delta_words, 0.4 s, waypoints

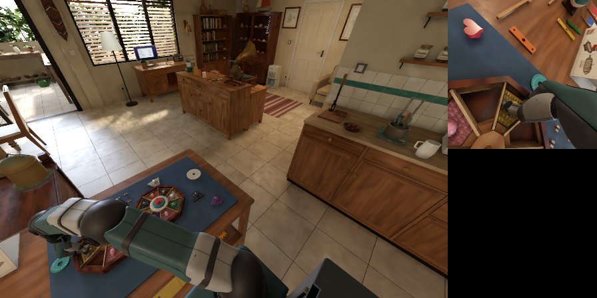R -580 756 295, 37 84 39, -71 53 -47, 0, tips 54 45 116, 20 45 120, 5 40 64. Base. Camera 1650, 0 61 79, 100 0 0

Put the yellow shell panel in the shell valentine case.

R right 0 tipaway 0 open 10t536474484i500500499m500500500 B500500500
